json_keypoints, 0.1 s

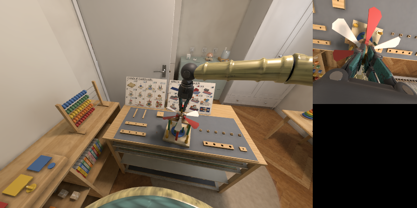R 676 8 276, 0 0 -100, -4 -100 0, 9. Base. Camera 133 24 701, 76 22 -61, 28 -96 0
{"arm": {"points": [676.4, 8.2, 395.7, 676.5, 22.3, 275.6, 675.3, -6.5, 275.7]}, "base": [0.0, 0.0, 0.000]}

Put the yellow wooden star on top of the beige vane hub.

{"arm": {"points": [677.7, 8.1, 393.4, 676.5, 17.7, 273.4, 675.7, -2.5, 273.5]}}
